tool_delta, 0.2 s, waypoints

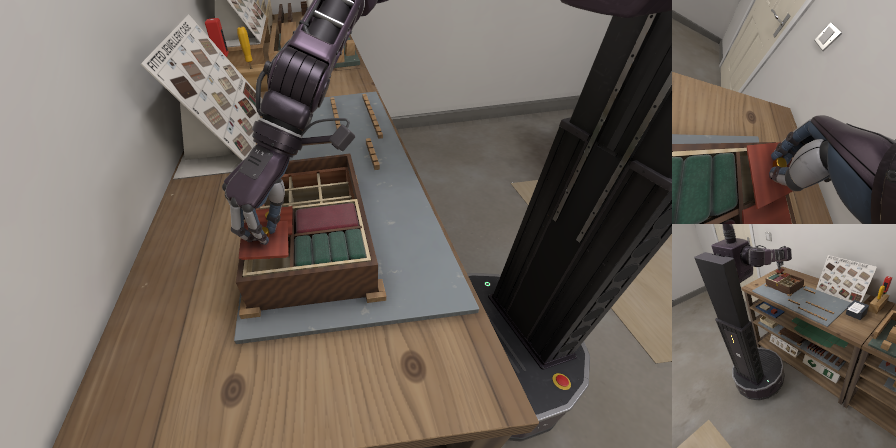R -124 326 346, -9 100 -1, -63 -6 -78, 8, tips 12 28 104, 20 47 106, 5 50 105, -8 35 48, -18 35 43. Base. Camera 1319, -5 68 73, 100 7 0

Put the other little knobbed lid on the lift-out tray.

R499502508499500501492t502510497i499494498m500497499r500499501l500499501 B500500500
